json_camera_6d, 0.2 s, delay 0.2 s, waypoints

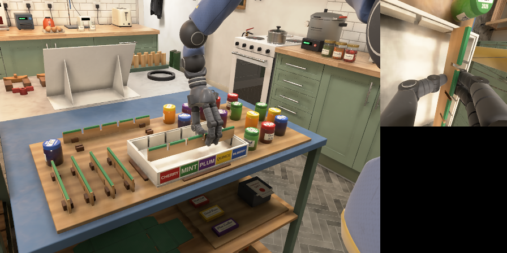R 60 41 974, 18 98 0, 60 -12 -79, 0, tips 0 -3 169, 15 17 181, -15 14 180. Base. Camera 525, 5 -90 -43
{"arm": {"position": [0.060, 0.041, 0.974], "rotation": [0.775, -0.144, 0.615, 0.604, -0.115, -0.789], "gripper": 0.000, "thumb": [0.000, -0.003, 0.169], "index": [0.015, 0.017, 0.181], "middle": [-0.015, 0.014, 0.180]}, "base": [0.000, 0.000, 0.000]}

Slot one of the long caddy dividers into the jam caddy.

{"arm": {"position": [0.058, 0.043, 0.974], "rotation": [0.779, -0.143, 0.610, 0.600, -0.112, -0.792], "gripper": 0.001, "thumb": [0.000, 0.014, 0.161], "index": [0.015, -0.014, 0.165], "middle": [-0.015, -0.015, 0.165]}, "base": [0.000, 0.000, 0.000]}
